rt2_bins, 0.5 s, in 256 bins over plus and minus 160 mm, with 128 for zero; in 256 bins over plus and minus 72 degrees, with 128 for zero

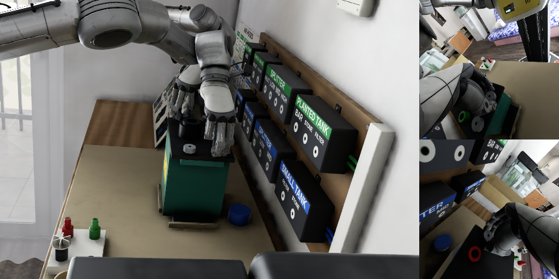R 706 -92 221, 0 -1 -100, 5 -100 1, 22, tips 15 32 134, 26 69 135, 7 70 136, -11 46 60. L 640 101 221, 0 0 -100, 60 80 0, 22, tips 15 -31 134, 26 -69 135, 6 -70 135, -11 -47 60. Base. Camera 516 -941 623, 18 90 -40, 98 -13 14

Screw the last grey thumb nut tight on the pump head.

0 129 129 130 129 128 187 190 128 126 128 128 130 128 128 131 128 128 128 128 128 128 130 128 128 188 189 128 131 129 128 125 128 128 126 128 128 128 128 128 128 128
